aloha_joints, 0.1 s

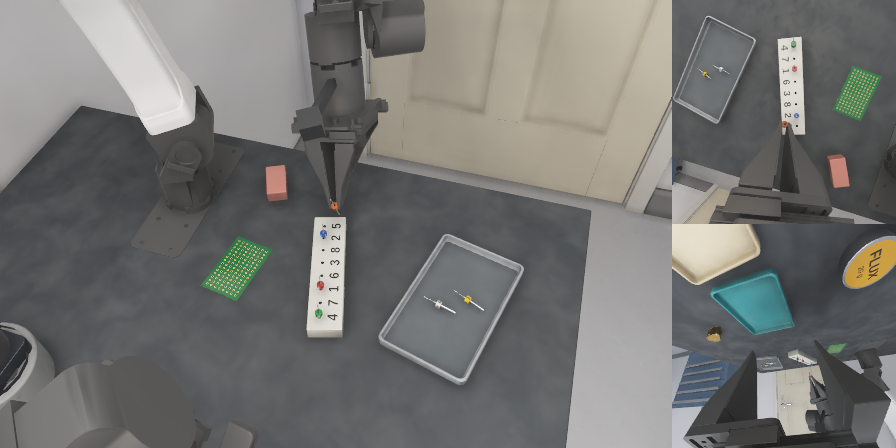R joints 45 -8 124 34 72 -32, 266 -55 85, 12 55 -83, -99 16 -4, 75. L joints -26 -13 134 59 66 65, 270 286 75, 18 -37 -91, -98 -6 -17, 7. Camera 445 -138 579, -25 59 -77, 94 33 -5
[-0.460, -0.229, 2.338, 1.034, 1.151, 1.139, 0.09, 0.782, -0.141, 2.159, 0.601, 1.264, -0.562, 1.00]

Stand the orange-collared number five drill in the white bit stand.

[-0.539, -0.213, 2.377, 1.039, 1.128, 1.136, 0.00, 0.782, -0.141, 2.159, 0.601, 1.264, -0.562, 1.00]
